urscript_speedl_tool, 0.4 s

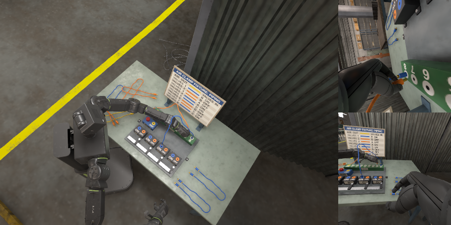R 74 1372 52, -26 82 51, 89 0 45, 14, tips 12 20 105, 13 58 105, 5 36 63, -9 34 56, -18 33 50. L 301 1557 554, 72 64 28, -37 0 93, 2, tips 16 -30 104, 13 -52 106, 6 -38 52, -8 -36 46, -18 -36 43. Base. Camera 1652, 9 90 42, 100 -10 0

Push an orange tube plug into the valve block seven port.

speedl(in_tool([0.000, 0.000, 0.000, 0.00, 0.00, 0.00]), a=5) # right
rq_move(211) # right
set_thumb([0.000, 0.000, 0.000]) # right
set_index([0.000, 0.000, 0.000]) # right
set_middle([0.000, 0.000, 0.000]) # right
set_ring([0.000, 0.000, 0.000]) # right
set_little([0.000, 0.000, 0.000]) # right
speedl(in_tool([0.027, 0.013, 0.025, 0.00, 0.00, 0.00]), a=5) # left
rq_move(253) # left
set_thumb([0.000, 0.000, 0.000]) # left
set_index([0.000, 0.000, 0.000]) # left
set_middle([0.000, 0.000, 0.000]) # left
set_ring([0.000, 0.000, 0.000]) # left
set_little([0.000, 0.000, 0.000]) # left
set_base([0.000, 0.000, 0.000])
